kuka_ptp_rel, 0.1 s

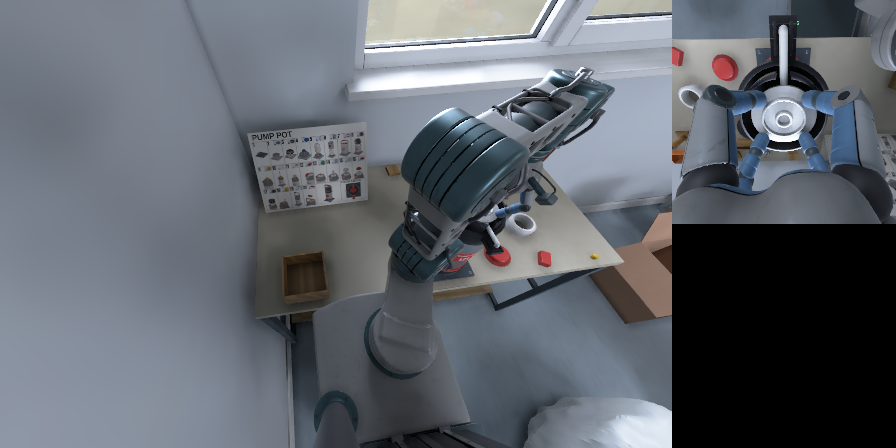R joints 23 40 -21 123 -1 78 -106, 318 -264 311, 0 0 -100, 71 70 0, 70, tips 0 -44 157, 44 0 158, 0 45 158, -45 0 158. Torso joints 587. Base. Camera 9 153 785, 53 -8 -84, -14 -99 0

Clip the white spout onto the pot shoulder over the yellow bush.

PTP_REL {A1 0.00, A2 -0.01, A3 0.04, A4 0.34, A5 0.04, A6 -0.38, A7 -0.03}
GRIP(55.1)
